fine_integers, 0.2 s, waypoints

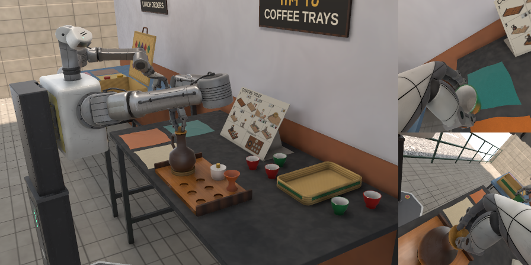R 460 -80 231, 4 -3 -100, -27 96 -4, 13, tips 16 32 134, 26 60 135, 6 64 134, -11 46 60. L 638 427 243, 1 0 -100, -98 -21 -1, 49, tips 13 -17 134, 26 -82 135, 7 -83 135, -11 -47 60. Base. Camera -334 -1502 828, 50 79 -36, 84 -54 -4
45993,-7957,23113,-4180,30778,-595,1322,1554,3229,13424,2600,5985,13476,647,6356,13450,-1087,4621,5998,63771,42655,24334,-24454,19680,-83,4933,1304,-1661,13368,2574,-8158,13514,733,-8272,13516,-1072,-4704,6011,0,0,0

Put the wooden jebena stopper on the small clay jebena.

46052,-7970,22844,-4193,30784,-598,0,1155,4232,13117,2537,5756,13430,604,5779,13185,-1089,4624,5990,63800,42665,24342,-24460,19685,-67,3462,1304,-2560,13266,2458,-7743,13452,746,-7853,13417,-1071,-4712,6013,15,5,-1
